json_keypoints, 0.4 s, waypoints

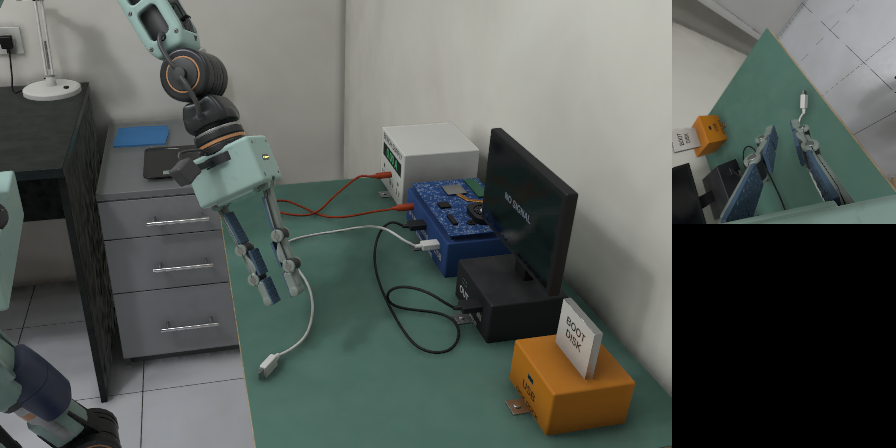R 429 -192 98, 24 -52 -82, -79 38 -48, 24. Base. Camera 272 -929 587, 26 84 -47, 96 -30 1
{"arm": {"points": [400.5, -129.4, 196.1, 446.8, -200.5, 108.4, 411.9, -183.8, 87.5]}, "base": [0.0, 0.0, 0.000]}

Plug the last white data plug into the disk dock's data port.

{"arm": {"points": [380.1, -138.5, 174.7, 411.7, -221.0, 90.6, 383.3, -196.6, 67.5]}}
